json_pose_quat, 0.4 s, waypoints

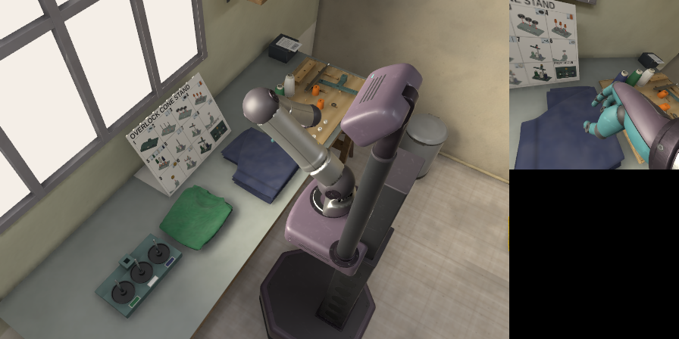R 404 -188 156, 24 30 -92, 78 -62 0, 21, tips 15 22 125, 15 72 126, 7 43 74, -10 40 66, -21 39 59. Base. Camera -130 773 1363, 33 -51 -79, -84 -54 1
{"arm": {"position": [0.404, -0.188, 0.156], "rotation": [0.084, -0.882, -0.427, -0.178], "gripper": 0.021, "thumb": [0.015, 0.022, 0.125], "index": [0.015, 0.072, 0.126], "middle": [0.007, 0.043, 0.074], "ring": [-0.010, 0.040, 0.066], "little": [-0.021, 0.039, 0.059]}, "base": [0.000, 0.000, 0.000]}

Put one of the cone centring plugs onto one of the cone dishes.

{"arm": {"position": [0.379, -0.350, 0.142], "rotation": [0.065, -0.918, -0.347, -0.181], "gripper": 0.020, "middle": [0.006, 0.043, 0.075], "little": [-0.022, 0.039, 0.059]}}
